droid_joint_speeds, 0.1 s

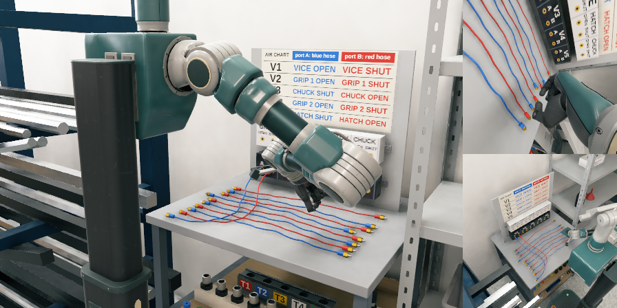R joints 8 58 -46 128 -1 -79 43, 407 -256 97, 7 -46 -88, 99 16 -1, 6, tips 17 32 107, 18 62 108, 6 43 74, -10 40 66, -22 39 59. Torso joints 865. Base. Camera -651 -737 562, 78 57 -26, 59 -81 0

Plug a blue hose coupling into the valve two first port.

[-0.40, 0.32, 0.10, -0.13, -0.09, 0.16, 0.58, 0.94, 0.000, 0.000, 0.000, 0.000, 0.000, 0.000, 0.000, 0.000, 0.000, 0.000, 0.000, 0.000, 0.000, 0.000, 0.000, 0.001, 0.000, 0.000, 0.00]
